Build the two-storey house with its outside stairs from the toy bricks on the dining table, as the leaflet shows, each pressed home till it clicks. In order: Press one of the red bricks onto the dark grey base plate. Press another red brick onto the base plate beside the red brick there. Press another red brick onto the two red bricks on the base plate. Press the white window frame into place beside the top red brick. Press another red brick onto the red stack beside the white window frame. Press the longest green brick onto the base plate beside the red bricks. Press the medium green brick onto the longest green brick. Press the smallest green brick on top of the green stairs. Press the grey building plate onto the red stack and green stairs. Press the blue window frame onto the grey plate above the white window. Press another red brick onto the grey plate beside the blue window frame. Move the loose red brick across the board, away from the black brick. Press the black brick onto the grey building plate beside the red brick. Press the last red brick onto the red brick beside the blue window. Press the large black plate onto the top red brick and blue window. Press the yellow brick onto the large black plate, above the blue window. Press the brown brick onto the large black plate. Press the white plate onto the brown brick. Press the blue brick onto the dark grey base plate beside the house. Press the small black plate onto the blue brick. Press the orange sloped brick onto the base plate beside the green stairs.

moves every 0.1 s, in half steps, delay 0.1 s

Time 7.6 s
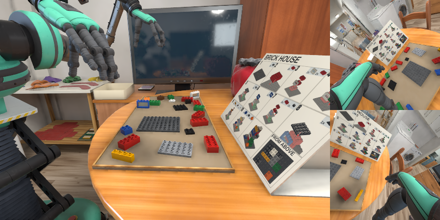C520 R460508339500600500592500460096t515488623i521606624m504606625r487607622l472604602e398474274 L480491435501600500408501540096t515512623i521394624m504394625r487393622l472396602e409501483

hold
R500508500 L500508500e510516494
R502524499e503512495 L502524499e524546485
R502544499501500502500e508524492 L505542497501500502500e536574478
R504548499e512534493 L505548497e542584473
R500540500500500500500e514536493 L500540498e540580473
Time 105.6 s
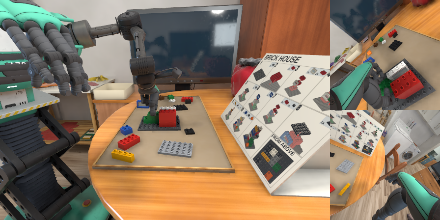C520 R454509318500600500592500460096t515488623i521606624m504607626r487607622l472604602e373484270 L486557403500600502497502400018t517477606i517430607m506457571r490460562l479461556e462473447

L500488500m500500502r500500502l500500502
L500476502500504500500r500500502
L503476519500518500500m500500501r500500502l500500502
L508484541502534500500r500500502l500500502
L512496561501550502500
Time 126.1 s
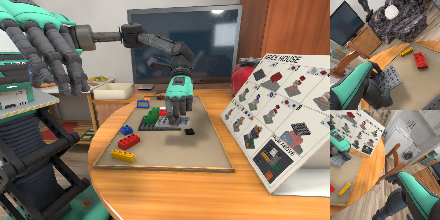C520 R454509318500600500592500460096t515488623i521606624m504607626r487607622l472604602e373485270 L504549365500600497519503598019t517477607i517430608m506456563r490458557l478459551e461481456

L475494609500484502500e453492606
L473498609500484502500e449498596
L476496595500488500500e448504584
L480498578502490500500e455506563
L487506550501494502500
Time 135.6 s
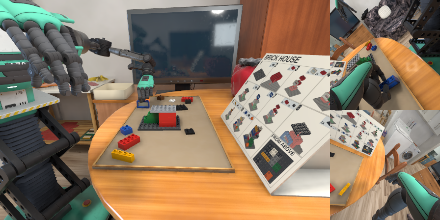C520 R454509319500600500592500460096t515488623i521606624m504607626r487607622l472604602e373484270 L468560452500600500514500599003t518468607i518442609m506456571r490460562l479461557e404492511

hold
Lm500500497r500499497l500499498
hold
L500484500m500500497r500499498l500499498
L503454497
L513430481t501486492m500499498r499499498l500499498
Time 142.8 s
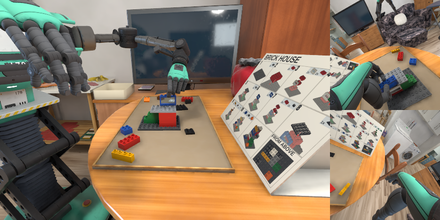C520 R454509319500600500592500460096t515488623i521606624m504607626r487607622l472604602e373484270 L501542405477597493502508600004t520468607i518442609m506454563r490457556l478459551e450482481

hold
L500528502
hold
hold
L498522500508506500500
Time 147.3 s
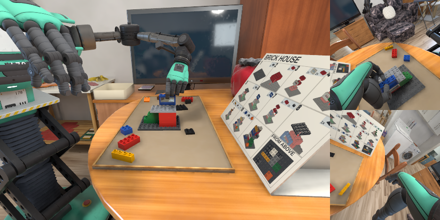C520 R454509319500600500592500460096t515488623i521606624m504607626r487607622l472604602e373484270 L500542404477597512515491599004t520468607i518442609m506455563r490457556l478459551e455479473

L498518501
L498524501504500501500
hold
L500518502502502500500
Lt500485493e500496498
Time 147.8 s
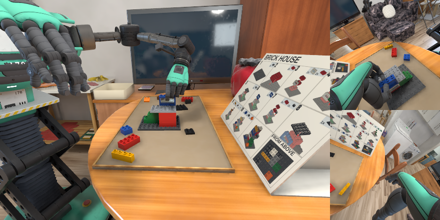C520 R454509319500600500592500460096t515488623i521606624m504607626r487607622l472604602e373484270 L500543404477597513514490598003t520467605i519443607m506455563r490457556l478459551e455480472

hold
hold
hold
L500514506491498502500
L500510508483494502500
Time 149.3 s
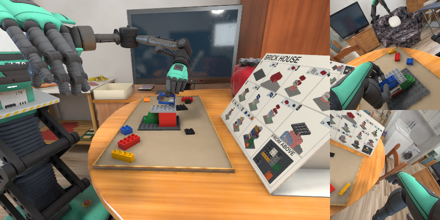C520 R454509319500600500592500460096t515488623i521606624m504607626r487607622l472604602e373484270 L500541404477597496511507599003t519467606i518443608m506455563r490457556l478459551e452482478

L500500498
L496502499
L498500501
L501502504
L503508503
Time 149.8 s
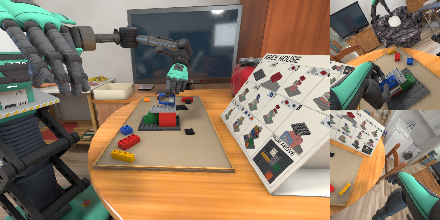C520 R454509319500600500592500460096t515488623i521606624m504607626r487607622l472604602e373484270 L500541404477597496511507599003t519467606i518443608m506455563r490457556l478459551e452482478

L500516502502500500500
L498518501
L498518501504502499500
L500518500
L500518500502500500500
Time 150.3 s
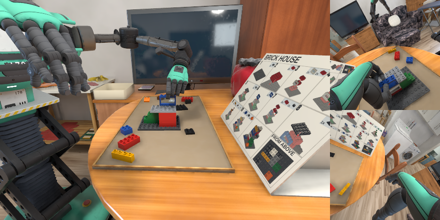C520 R454509319500600500592500460096t515488623i521606624m504607626r487607622l472604602e373484270 L500543405477597497511506599003t519467605i519443607m506455563r490457556l478459551e452482478

Lt501485494
hold
hold
L498510500500496502500
L498502500500490502500
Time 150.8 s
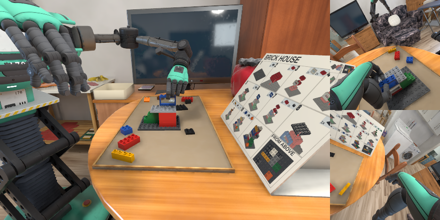C520 R454509319500600500592500460096t515488623i521606624m504607626r487607622l472604602e373484270 L501543404477597497511506599003t520467605i519443606m506455563r490457556l478459551e452483478

L498494500
L498488500
hold
L498492500
L499498498
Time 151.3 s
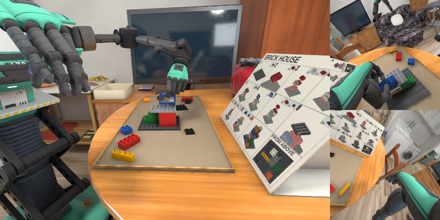C520 R454509318500600500592500460096t515488623i521606624m504607626r487607622l472604602e373484270 L500541404477597496507506600003t520467607i519443607m506455563r490457556l478459551e451482479

L499500498
L500502498
L504500499
L500500500
L496500499e498490501
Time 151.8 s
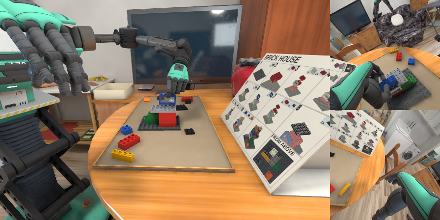C520 R454509319500600500592500460096t515488623i521606624m504607626r487607622l472604602e373484270 L500541404477597496507506600003t520467607i519443607m506455563r490457556l478459551e452482479

L496500501e500490500
L501500502e500500500
L503508503e503504497
L501514502502500500500e500504498
L498518500
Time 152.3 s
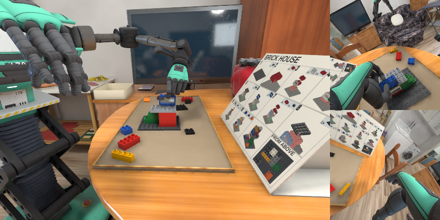C520 R454509318500600500592500460096t515488623i521606624m504607626r487607622l472604602e373484270 L500542404476597496507506600003t520467607i519443607m506455563r490457556l478459551e452482479

L498520501
L500520502502500500500
hold
hold
L499516504
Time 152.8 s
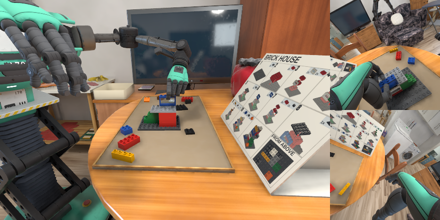C520 R454509318500600500592500460096t515488623i521606624m504607626r487607622l472604602e373484270 L500543404477597496506505600003t520467606i519443606m506455563r490457556l478459551e452482478

hold
L499512504t501492497i502509496
L499508504500500502500t501500500i500501500
L499504504498500501500t500501500i499500500
L499498504t499502501i499500500
L497490503t499503501i500499500
L498480501t500503501i500498499
L498472500t499507501i499492500m500501504r500502504l500500502
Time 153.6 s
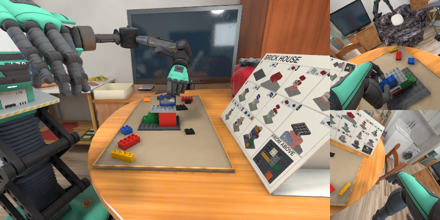C520 R454509319500600500592500460096t515488623i521606624m504607626r487607622l472604602e373484270 L500543404476597496506506600007t520470607i518441607m506455563r490457556l478459551e451482479

L500466498t498505500m500502507l500501503
L500472500t497501499m500502507r500502507l501502506
Lt498498499i500499501m500500506r500500504
Lm500500505r500500504l500500503
L500500500l500500502
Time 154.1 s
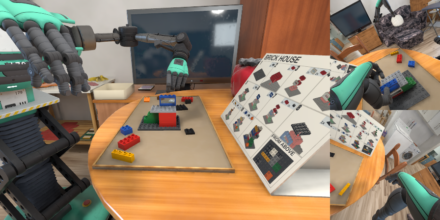C520 R454509319500600500592500460096t515488623i521606624m504607626r487607622l472604602e373484270 L500536404476597495506506600014t518474607i517433607m506457571r490459562l479461557e451480480

Lr500500502
L500500500500500498500t500497500i500503500r500501502l501501502
L500502500501498494500t500495500i500505500
L498504500503496488500i500505500
L498504501502496482500t500497500i501505500
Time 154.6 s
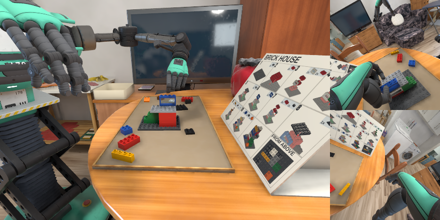C520 R454509318500600500592500460096t515488623i521606624m504607626r487607622l472604602e373484270 L500537404479598496506505600008t517470607i518437608m506457574r490460566l479461560e451480480

L498506501503496478500i501505500
L498506501503496478500t500498500i501505500
L498506501504496483500t500497500
L498504500504496484500t500497500e488490514
L498504500503498488500t500497500
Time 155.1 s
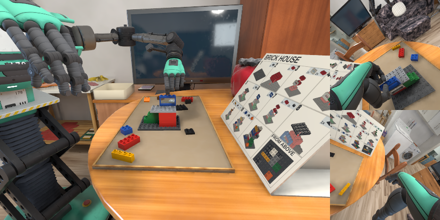C520 R454509319500600500592500460096t515488623i521606624m504607626r487607622l472604602e373484270 L501538404494600498503502600001t517466607i519443608m506457574r490460566l479461560e447480485

L498508500t500501499i500501499
L500512502500500498500t500499498i500503498m500500499r500500499l500500499
L500518502t500499500i499500500m500500501r500500501l500499500
L500522500t500499500i500501500m499500500r500499500
L498524500t501497499i501503499m500500498r500499498l500500499
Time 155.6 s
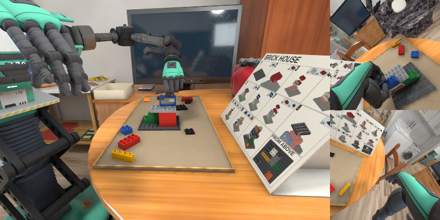C520 R454509319500600500592500460096t515488623i521606624m504607626r487607622l472604602e373484270 L501541405500600499502501600000t517464606i519445606m506457574r490460566l479461559e446479486

L500526502t501495497i501505498m500500497r500500497l500500497
L500522502506500500500t501495498m500500497r500500497l501500497
L500522502510500501500m500500497r500500497l501499497
L499520504500502502500i500505499m500500497r500500497
L499520506485502502500t500494498m500500497r500500497l500500498
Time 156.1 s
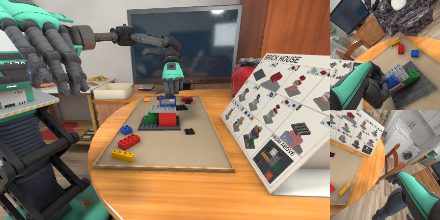C520 R454509319500600500592500460096t515488623i521606624m504607626r487607622l472604602e373484270 L501542404501600502501498600000t518464604i519446605m506457570r490459562l479460556e447480485

L500520506485500502500m500500497r500500497l500500498
Li501505499m500500497l500500498
Lm500500497r500499497l500499498
hold
Lt500495499m500499498l500499498
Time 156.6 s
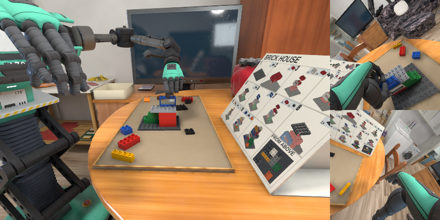C520 R454509318500600500592500460096t515488623i521606624m504607626r487607622l472604602e373484270 L501542404500600494501506600000t518463604i520446605m506457565r490459557l479459552e445481487

L499516504504502501500t500497500i500503500m500500499l500500499
L500510502510502501500t499500500i500501500m500500501r500501501l500501501
L500502502512500501500t500501500i500499500
L500492502t500502500i500498500r500500501
L500480502t500503500i500497500
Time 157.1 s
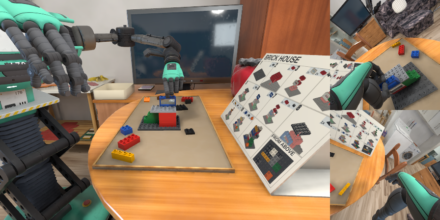C520 R454509318500600500592500460096t515488623i521606624m504607626r487607622l472604602e373484270 L501542404500600499502501600000t518464604i519445605m506456565r491460558l478460553e446480486

L500466502t500502500
L500468500t500501501i499496501m500501503r500500502l501500502
L500482500t500501502i499496502m500500506r500501504l501501504
Lm500500506l500500503
Li499498501m500500505r500502503l500500503
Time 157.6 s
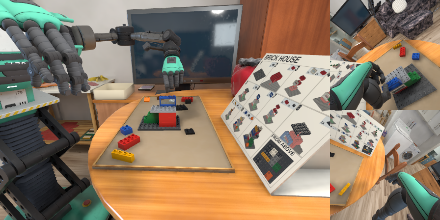C520 R454509319500600500592500460096t515488623i521606624m504607626r487607622l472604602e373484270 L501536404500600500502500600003t518466605i519440606m506457569r491460561l479461555e445479487

Lt499501501m500500502r500500502l500500503
Li500499501m500500502r500500502
hold
Lr499500502l500500501
hold
Lr500499501
Lr500499501
L495500497500502500500t500503500i499497500
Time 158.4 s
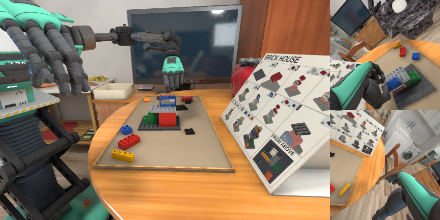C520 R454509319500600500592500460096t515488623i521606624m504607626r487607622l472604602e373484270 L501537405500600500502500600005t517468606i518438608m506457574r490460565l478461559e445479487

L480502474498512500500t500508501i499492500
L459504448498524500500t499510501i498490500e518494478
L443508424498536500500t499508501e528488462
L434512411498540500500t500504500
L431516406498542501500t500501499
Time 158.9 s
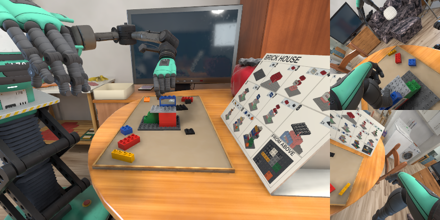C520 R454509319500600500592500460096t515488623i521606624m504607626r487607622l472604602e373484270 L492538393500600499520501598021t516478607i517428608m506457574r490460566l478461559e448478483

L428520408498542501500
L430522410498542501500e536504433
L431530413498540501500e533504428
L444552426498534500500
L458572444498526500500
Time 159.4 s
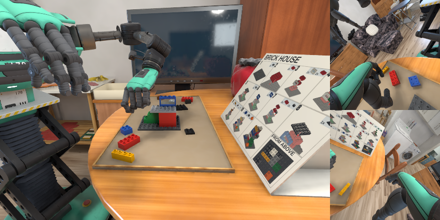C520 R454509319500600500592500460096t515488623i521606624m504607626r487607622l472604602e373484270 L476543373498600498550503586021t517479606i516427608m506457574r490460566l478461559e458479466

L476578471498514500500
L490566491
L500542500e502516492
L500524502e501504494
L500508500
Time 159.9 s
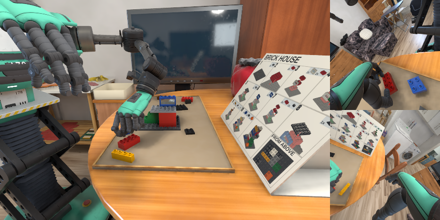C520 R454509319500600500592500460096t515488623i521606624m504607626r487607622l472604602e373484270 L471560365498600497560503580021t517479606i516427608m506457574r490460566l478461559e461486457

L500506500500500500500
hold
hold
hold
L500504502
L500510502
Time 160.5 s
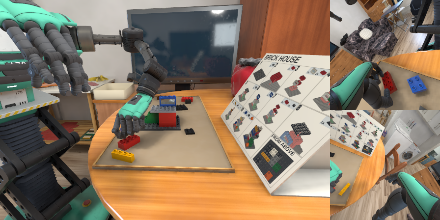C520 R454509318500600500592500460096t515488623i521606624m504607626r487607622l472604602e373484270 L471561365498600497560503580021t517479606i516427608m506457574r490460566l478461559e461486457

L500516500
L500516500
L500510500
hold
Lt500501500
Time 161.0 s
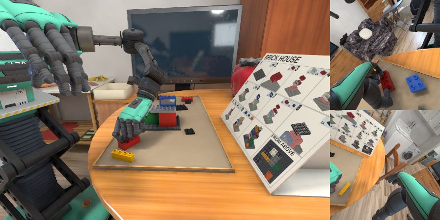C520 R454509318500600500592500460096t515488623i521606624m504607626r487607622l472604602e373484270 L471564365498600497560504580021t517479606i517428608m506457574r490460566l478461559e461488456

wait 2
Lt501495500i501505500
hold
Li500501500
Lt499500500i500501499
Lt500498499i500504498m500500498r500500498l501500498
L500502500t501496499i501506498m500500497r500500497
Lm500500497r500500497l501500497
Lm500500497r500500497
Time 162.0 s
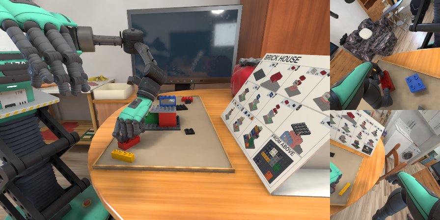C520 R454509318500600500592500460096t515488623i521606624m504607626r487607622l472604602e373484270 L470564365498600497561503580019t517477606i517429607m506457572r490460564l479460558e461488456

Li501506498m500500497r500500497l500500498
Lt500495499m500500497r500500497l500500498
hold
L500496500m500500497r500499497l500499498
L500472502
L501442502500502500500t501496499i501505499m500500497r500499498l500499498
